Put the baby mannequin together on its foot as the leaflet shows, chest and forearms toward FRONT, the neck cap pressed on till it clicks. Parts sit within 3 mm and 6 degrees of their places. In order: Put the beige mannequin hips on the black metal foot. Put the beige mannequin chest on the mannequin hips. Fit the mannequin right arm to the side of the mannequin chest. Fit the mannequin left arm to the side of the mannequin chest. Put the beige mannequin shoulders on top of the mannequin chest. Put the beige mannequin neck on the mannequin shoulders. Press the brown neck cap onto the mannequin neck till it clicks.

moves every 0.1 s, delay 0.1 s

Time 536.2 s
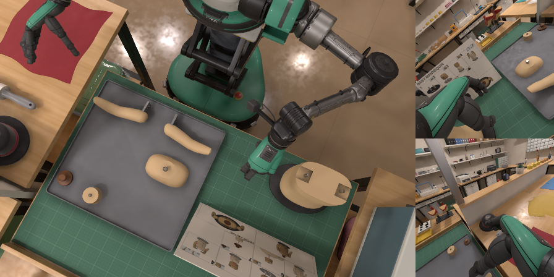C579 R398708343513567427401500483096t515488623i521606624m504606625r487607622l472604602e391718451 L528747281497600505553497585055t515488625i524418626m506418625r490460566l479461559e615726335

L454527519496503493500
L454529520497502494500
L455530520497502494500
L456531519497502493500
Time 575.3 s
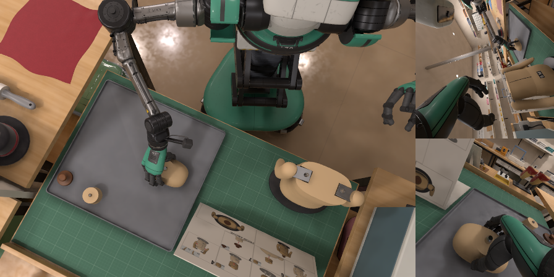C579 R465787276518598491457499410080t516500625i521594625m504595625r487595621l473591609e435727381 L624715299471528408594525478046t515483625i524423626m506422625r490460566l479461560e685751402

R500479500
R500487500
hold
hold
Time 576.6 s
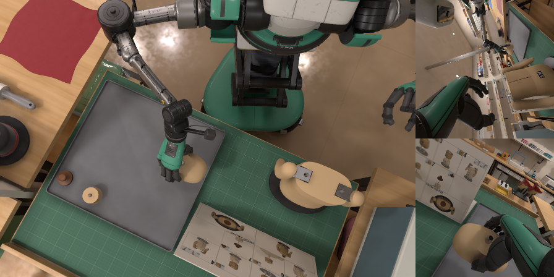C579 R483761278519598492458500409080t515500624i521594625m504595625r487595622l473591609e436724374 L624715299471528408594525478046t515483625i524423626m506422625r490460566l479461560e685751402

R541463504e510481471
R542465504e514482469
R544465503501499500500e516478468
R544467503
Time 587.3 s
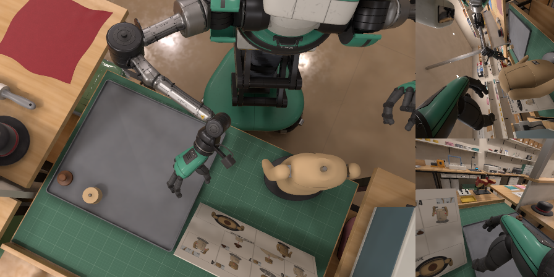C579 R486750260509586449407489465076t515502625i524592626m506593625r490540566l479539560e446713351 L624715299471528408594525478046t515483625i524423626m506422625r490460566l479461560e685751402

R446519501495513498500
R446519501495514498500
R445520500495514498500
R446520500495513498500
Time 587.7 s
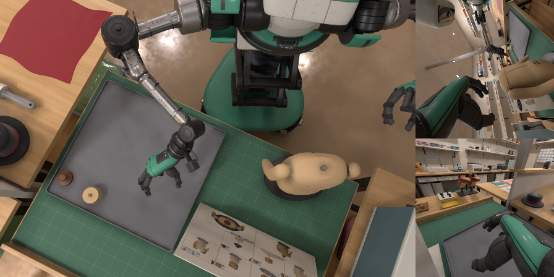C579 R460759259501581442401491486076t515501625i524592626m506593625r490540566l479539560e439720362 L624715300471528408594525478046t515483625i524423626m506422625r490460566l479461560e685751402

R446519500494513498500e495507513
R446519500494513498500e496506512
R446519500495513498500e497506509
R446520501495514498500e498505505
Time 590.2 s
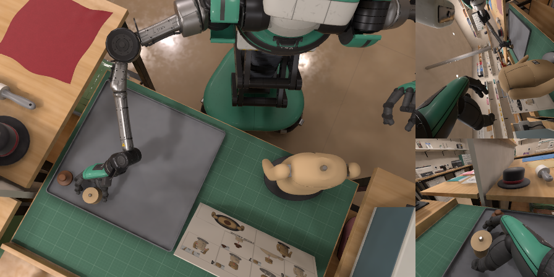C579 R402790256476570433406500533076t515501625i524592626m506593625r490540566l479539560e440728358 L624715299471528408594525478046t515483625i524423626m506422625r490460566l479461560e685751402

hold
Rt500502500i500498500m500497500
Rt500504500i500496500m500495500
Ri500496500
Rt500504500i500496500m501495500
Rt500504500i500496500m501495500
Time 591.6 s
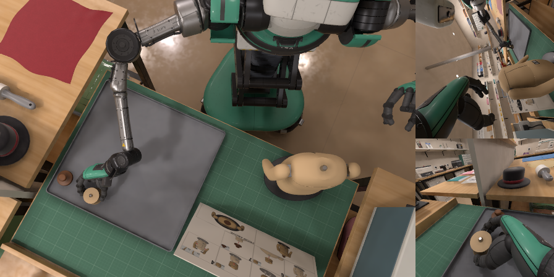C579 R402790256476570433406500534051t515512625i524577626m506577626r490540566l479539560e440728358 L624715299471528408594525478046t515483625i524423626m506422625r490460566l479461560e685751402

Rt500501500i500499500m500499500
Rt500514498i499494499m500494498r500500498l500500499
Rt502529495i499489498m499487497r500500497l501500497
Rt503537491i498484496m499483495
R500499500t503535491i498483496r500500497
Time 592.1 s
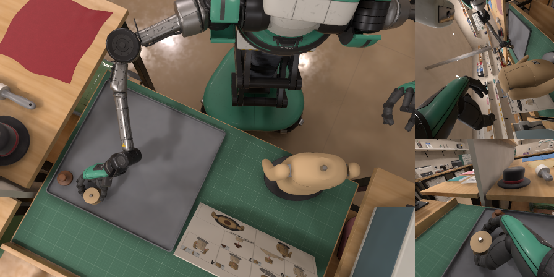C579 R402790256476570433406500534047t515514624i524575626m506576625r490540564l479539558e440728358 L624715299471528408594525478046t515483625i524423626m506422625r490460566l479461560e685751402

R500495500t503536491i498481496m500481495r500500497l501500498
R500489500r500500497l500500498
R500480500r500500497l500500498
R500474500m499482494r500500497l500500498
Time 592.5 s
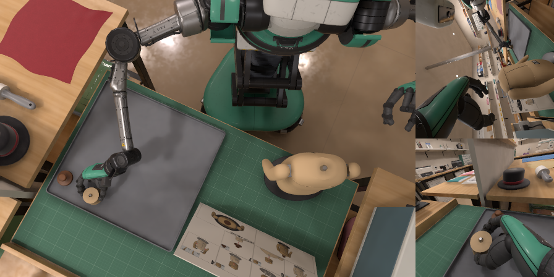C579 R402788256476571433406500534046t515514625i524575626m506575625r490540561l479539556e440728359 L624715299471528408594525478046t515483625i524423626m506422625r490460566l479461560e685751402

R500474500
R500479500t502536490r500501498l500501498
R500488500
hold
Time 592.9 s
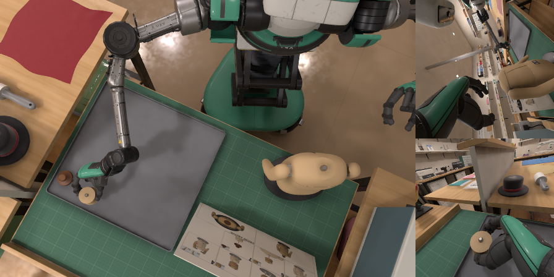C579 R402778256476571433406500534046t515514625i524574626m506575625r491540559l479540553e439726361 L624715300471528408594525478046t515483625i524423626m506422625r490460566l479461560e685751402

Rr499501498l500501499
hold
R501499500
R509493499500498501500r500502499l500501499
R519485498500496501500
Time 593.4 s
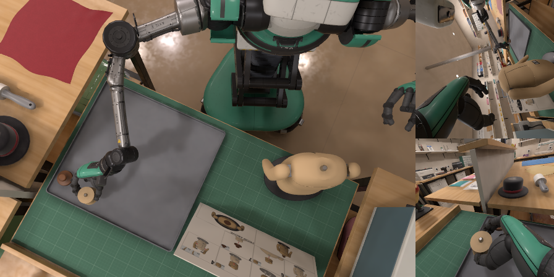C579 R402777256476571433406500534046t515514624i524575626m506575625r490541556l478541552e439726362 L624715299471528408594525478046t515483625i524423626m506422625r490460566l479461560e685751402

R531476497500494500500e498493506
R540471495500492500500e499491503
R545467494499491500500
R546468495500491500500
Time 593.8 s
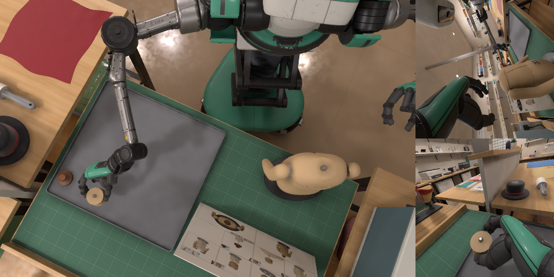C579 R414769255481570431403499526046t515514624i524575626m506575625r490543556l478542551e438723364 L624715299471528408594525478046t515483625i524423626m506422625r490460566l479461560e685751402

R546469496500491500500
R547469496500490501500
R548470496500490501500
R548470497500490500500e503489493
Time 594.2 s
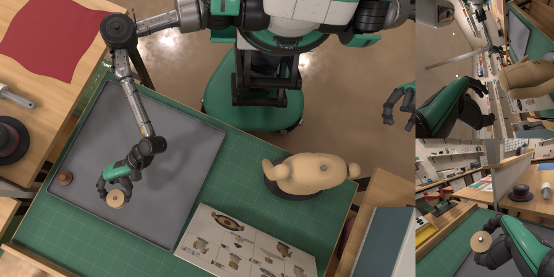C579 R436754252491570429401498511046t515514624i524575626m506575625r490543556l478542551e439720363 L624715299471528408594525478046t515483625i524423626m506422625r490460566l479461560e685751402

R548471497500490500500
R548471498499490500500
R549473498500489500500
R549474499500489500500
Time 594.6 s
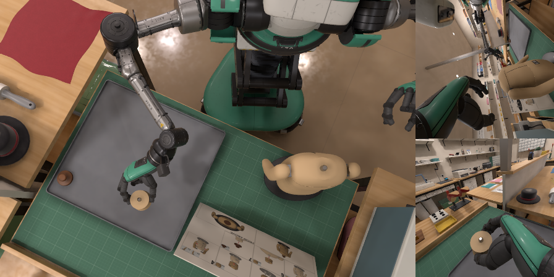C579 R453744251499570428400498499046t515514624i524575626m506575625r490543556l478542551e440717360 L624715299471528408594525478046t515483625i524423626m506422625r490460566l479461560e685751402

R550474500500489501500e508486489
R550475501500489501500
R550476501500488500500
R550477502500488500500
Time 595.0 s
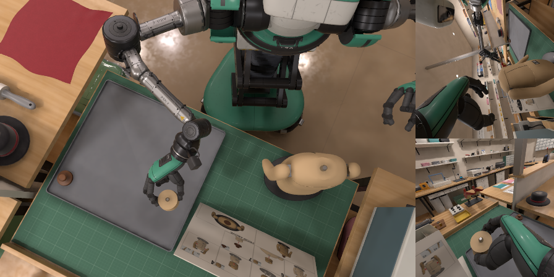C579 R477732251511570429402497482046t515514624i524575626m506575625r490543556l478542551e444711354 L624715299471528408594525478046t515483625i524423626m506422625r490460566l479461560e685751402

R551478502500488500500e514485484
R552479503501488501500e514484485
R552480505501487500500e514485486
R552481506500487500500e515487486
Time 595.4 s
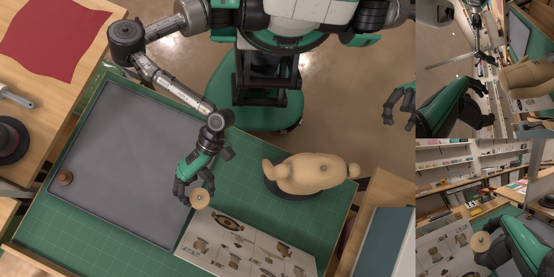C579 R499724252522570432406496465046t515514624i524575626m506575625r490543556l478542551e450705348 L624715299471528408594525478046t515483625i524423626m506422625r490460566l479461560e685752402

R552482506500487500500e516486486
R552485507501487501500e518487485
R553485508501486500500e518488486
R554487510500486500500e519489486
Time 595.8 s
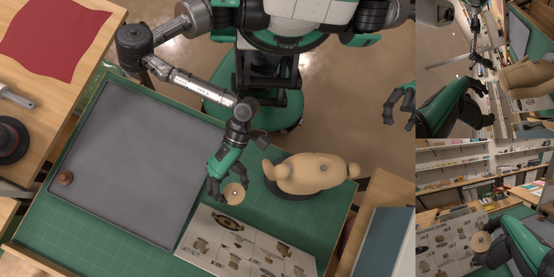C579 R521717255533571438414496449046t515514624i524575626m506575625r490543556l478542551e457700342 L624715299471528408594525478046t515483625i524423626m506422625r490460566l479461560e685751402

R553489511500486500500e520490486
R553490512501486500500e520490487
R553493513501485500500e522491487
R553493514501485500500e521492488
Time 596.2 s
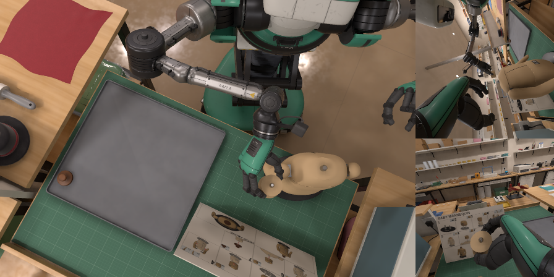C579 R540713259543572445424496435046t515514624i524575626m506575625r490543556l478542551e464696337 L624715299471528408594525478046t515483625i524423626m506422625r490460566l479461560e685751402

R552495516501484500500e521493489
R551497517501485500500e520495489
R544499515500487500500e519497490
R535500512501490499500e514499492
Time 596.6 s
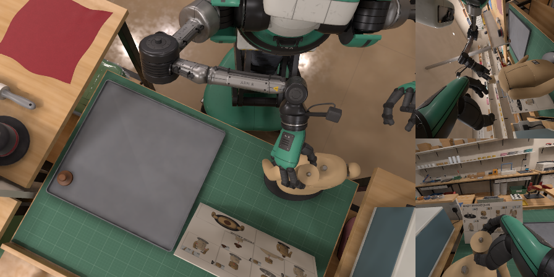C579 R562711265553573457440496420046t515514624i524575626m506575625r490543556l478542551e473693332 L624715299471528408594525478046t515483625i524423626m506422625r490460566l479461560e685751402

R524501509501492499500e509500495
R515500506500495500500
R507500504500497500500
hold
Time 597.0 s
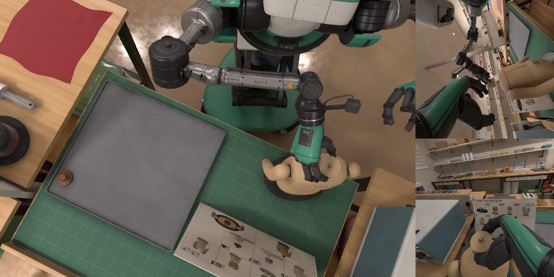C579 R575711270558573464450497413046t515514624i524575626m506575625r490543556l478542551e478693330 L624715299471528408594525478046t515483625i524423626m506422625r490460566l479461560e685751402

hold
hold
R499501499
R499503499500500499500
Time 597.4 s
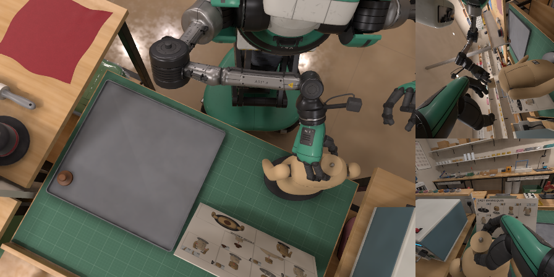C579 R575711270559573464451497413046t515514624i524575626m506575625r490543556l478542551e478693330 L624715299471528408594525478046t515483625i524423626m506422625r490460566l479461560e685751402

R499505499
R499506500t501536491
R500506500
R500507501
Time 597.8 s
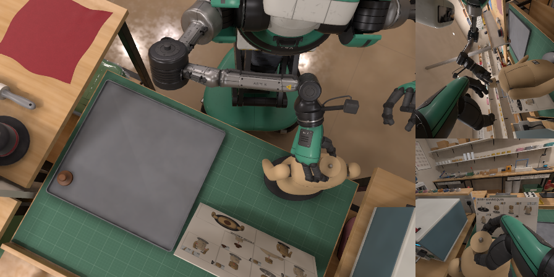C579 R574714270559572464450498413046t514514624i524574626m506575625r490543556l478542551e477694329 L624715299471528408594525478046t515483625i524423626m506422625r490460566l479461560e685751402

R500508501
R500508500
R500507500
R500507500
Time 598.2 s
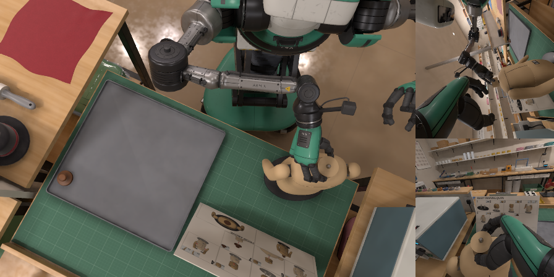C579 R574717270559572464450498413046t514514624i524574626m506575625r490543556l478542551e477695329 L624715299471528408594525478046t515483625i524423626m506422625r490460566l479461560e685751402

hold
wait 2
Rt502528494i499487497m500486495
R500499500t500510499i500495499m500495499
Rt500499500i500501500m500501500
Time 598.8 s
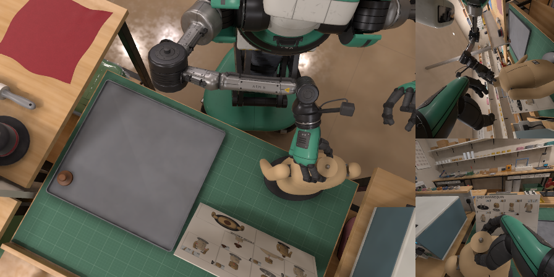C579 R574718270559572464450498413046t514514624i524574626m506575625r490543556l478542551e477696329 L624715299471528408594525478046t515483625i524423626m506422625r490460566l479461560e685751402

Rt500499500i500501500m500501500
Rt500499500i500502500m500502500
Rt500499500i500502500m500502500
Rt500496500i500506500m500505500r500499501l500499501
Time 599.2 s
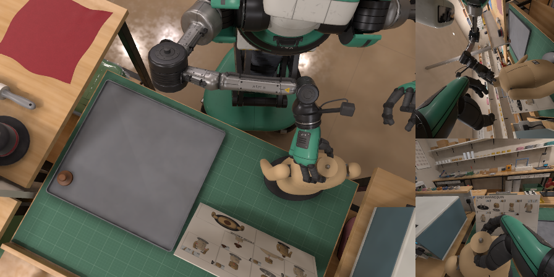C579 R574718270559572464450498413051t514511625i524577626m506578626r490543556l478542551e477696329 L624715299471528408594525478046t515483625i524423626m506422625r490460566l479461560e685751402

Rt501493500i500510500m500510500r500499502l500500503
Ri500510500m500509500r500498506l500499504
Rt501497500r500499504l501497504
Rr500497504l501498505
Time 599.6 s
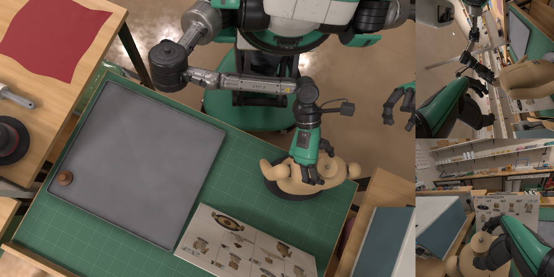C579 R574718270559572464451498413067t515505625i524587626m506587626r490541560l478541554e477696329 L624715299471528408594525478046t515483625i524423626m506422625r490460566l479461560e685751402

Rr500498503l500500503
Rt500501500r500499503l500500503
hold
hold
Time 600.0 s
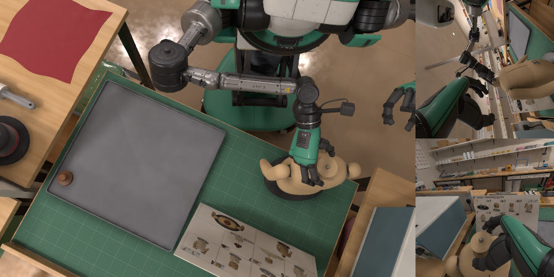C579 R574718270559572464451498413068t515505625i524588626m506588626r490539564l478539559e477696329 L624715299471528408594525478046t515483625i524423626m506422625r490460566l479461560e685751402

R496488502r500501501l501500501
R490477503500501500500r500501501e494491508
R474478501501503501500r500501501e484493513
R458489498503505501500r500500501e474502515
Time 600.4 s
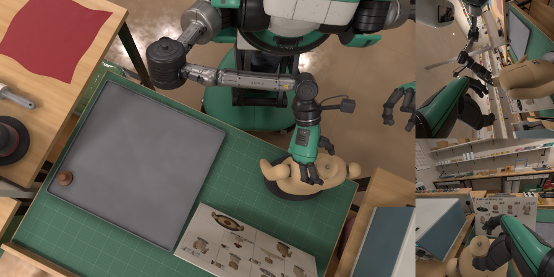C579 R570712270558573464449498414068t515505625i524588626m506588626r490540565l479539560e474694331 L625715299471528408594525478046t515483625i524423626m506422625r490460566l479461560e685751402

R448503494504506501500r500500501e468509517
R446512491505507501500t500502500i500498500m500497500e469512517
R446517491505508502500t500508500i500493500m500492500e470514518
R447517491505508502500t500511500i500489500m500489500e472515518
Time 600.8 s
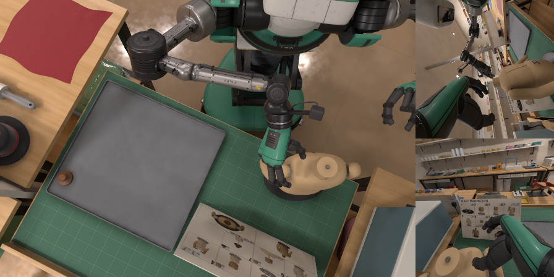C579 R551714268555575463442502418066t515506625i524587626m506586626r490540566l479539560e464697337 L624715299471528408594525478046t515483625i524423626m506422625r490460566l479461560e685751402

R447518492504508502500t500502500i500499500m500499500e474515519
R447517493504508502500t501513498i499494499m500493498r500501498l500500498e476514520
R447518493505508502500t500502500i500496500m500497500r500501500l500499500e479515519
R447518493505507502500t500504500m500496500r500500501e480515520
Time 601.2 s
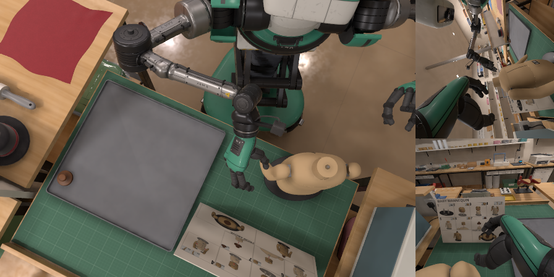C579 R528722265549579462433505426047t515517624i523579625m506578625r490540565l479539559e453703344 L624715300471528408594525478046t515483625i524423626m506422625r490460566l479461560e685751402

R447518493505507502500t500508499i500495499m500495499r499500500l501500500e482514520
R447517494504508502500t499500500i500499500m501500500r500500501l500501500e484513520
R447518496504508502500t500498500i500501500m500501500e486512520
R447518496504508502500
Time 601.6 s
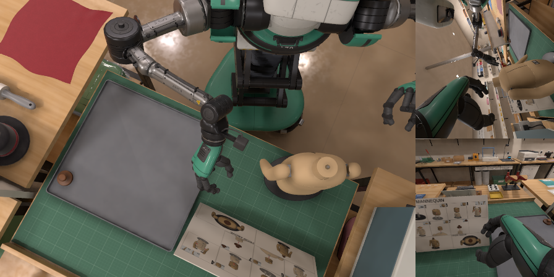C579 R504731262542583463425509435041t515520624i524575625m507575625r490540566l479539559e444710355 L624715300471528408594525478046t515483625i524423626m506422625r490460566l479461560e685751402

R447518496504508503500
R447519496505508503500
R447519497505508503500
R447518498504508502500
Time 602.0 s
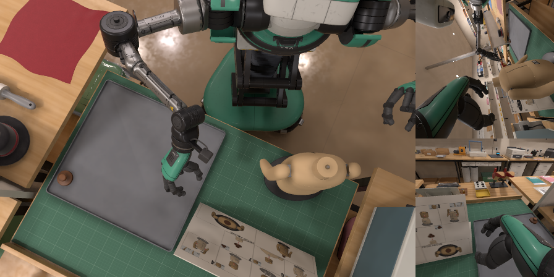C579 R481739261536586464418510444044t515517624i524576625m506576625r490540566l479539559e440715362 L624715299471528408594525478046t515483625i524423626m506422625r490460566l479461560e685751402

R448519499504508503500
R448519499504508503500
R447519499504509503500e495505510
R447519500504509503500e497503509
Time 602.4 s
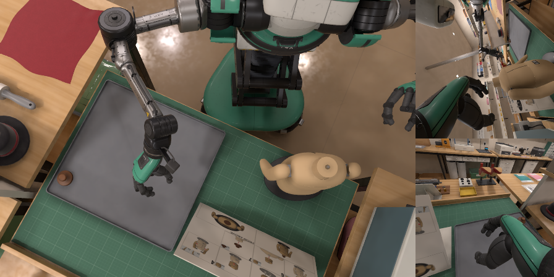C579 R462746260530589465413511453044t515517624i524576625m506576625r490540566l479539559e438718365 L624715299471528408594525478046t515483625i524423626m506422625r490460566l479461560e685751402

R447519501504508503500e497503507
R448520502504508503500
R448520503504508503500
R448519504504509503500
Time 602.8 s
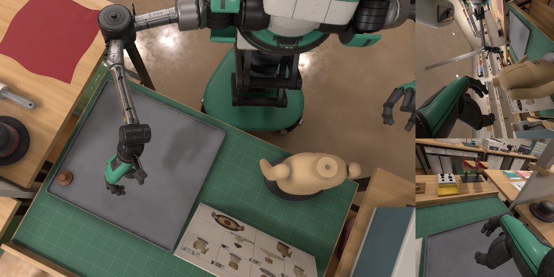C579 R437755261522592468407510465044t515517624i524576625m506576625r490540566l479539559e437720369 L624715299471528408594525478046t515483625i524423626m506422625r490460566l479461560e685751402

R447520505504509503500
R448520505503508504500
R448520506503508504500
R449520507503509504500
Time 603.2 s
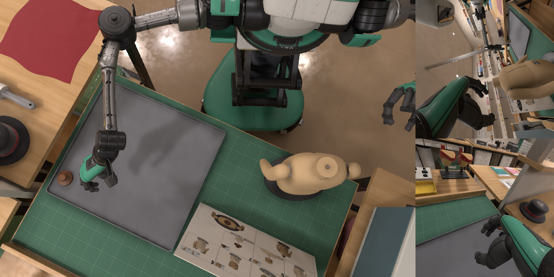C579 R418763263515594471403508475044t515517624i524576625m506576625r490540566l479539559e437722369 L624715299471528408594525478046t515483625i524423626m506422625r490460566l479461560e685751402

R449520508504509504500e502500494
R449521508503509504500e503499491
R449520509503508503500
R451521510503508503500
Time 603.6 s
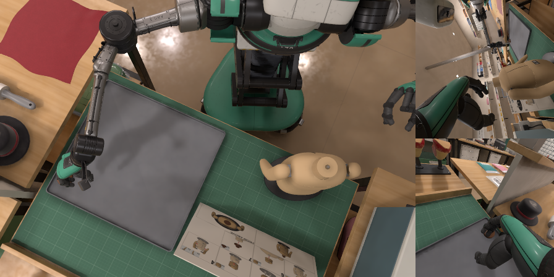C579 R394772267507597475401504489044t515517624i524576625m506576625r490540566l479539559e438723365 L624715299471528408594525478046t515483625i524423626m506422625r490460566l479461560e685751402

R457519510503508504500
R465515508502507503500
R475510505501504502500
R483507503501503502500
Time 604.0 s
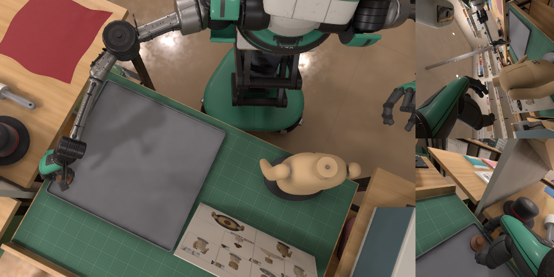C579 R378779271502598478400501498044t515517624i524576625m506576625r490540566l479539559e440725359 L624715299471528408594525478046t515483625i524423626m506422625r490460566l479461560e685751402

R491504503
hold
hold
hold
R501504499
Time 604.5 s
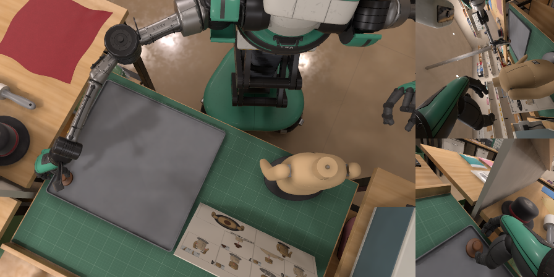C579 R376780272500598479400500500044t515517624i524576625m506576625r490540566l479539559e441725358 L624715299471528408594525478046t515483625i524423626m506422625r490460566l479461560e685751402

R502510498
R503516496
R504518496
R504517496
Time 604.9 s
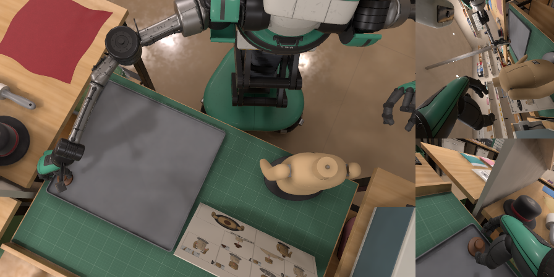C579 R377784271500598479400500500044t515517624i524576625m506576625r490540566l479539559e441727356 L624715299471528408594525478046t515483625i524423626m506422625r490460566l479461560e685751402

R504512497
R504506498
R504501498
R503500499
